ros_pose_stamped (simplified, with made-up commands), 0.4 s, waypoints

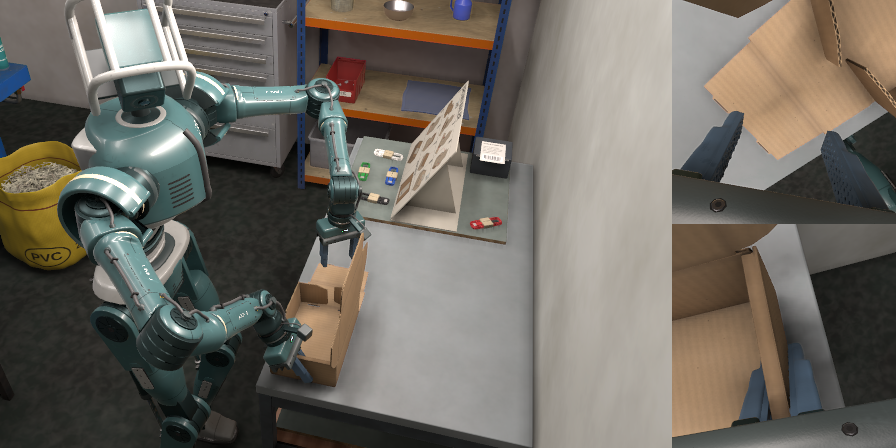R 445 -198 25, 53 -3 -85, -3 -100 1, 9. L 437 117 94, -2 -1 -100, -79 -62 2, 67. Base. Camera 673 -1051 1174, -16 76 -63, 97 23 3
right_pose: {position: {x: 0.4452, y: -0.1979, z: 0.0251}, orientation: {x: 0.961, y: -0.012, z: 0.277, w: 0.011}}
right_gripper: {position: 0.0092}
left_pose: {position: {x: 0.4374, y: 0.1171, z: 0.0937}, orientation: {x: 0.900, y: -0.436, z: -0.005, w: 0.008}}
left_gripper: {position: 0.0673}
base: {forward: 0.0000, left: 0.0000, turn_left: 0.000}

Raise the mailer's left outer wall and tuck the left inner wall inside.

right_pose: {position: {x: 0.4466, y: -0.1990, z: 0.0235}, orientation: {x: 0.960, y: -0.018, z: 0.280, w: 0.023}}
right_gripper: {position: 0.0000}
left_pose: {position: {x: 0.4384, y: 0.1766, z: 0.0800}, orientation: {x: 0.976, y: -0.218, z: -0.005, w: 0.005}}
left_gripper: {position: 0.0639}
base: {forward: 0.0001, left: 0.0002, turn_left: 0.000}
